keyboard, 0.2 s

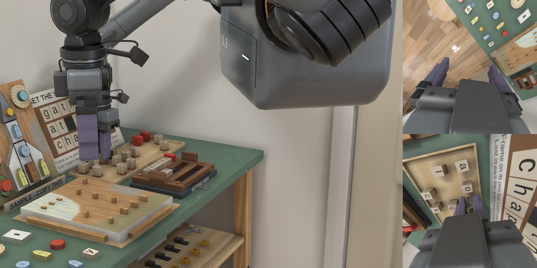R -262 551 1556, 0 100 0, -88 0 47, 19. L -180 319 956, 0 100 0, -19 0 98, 94. Base. Camera 587, 0 31 95, 100 0 0

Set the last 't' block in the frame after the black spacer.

R> r11 x19
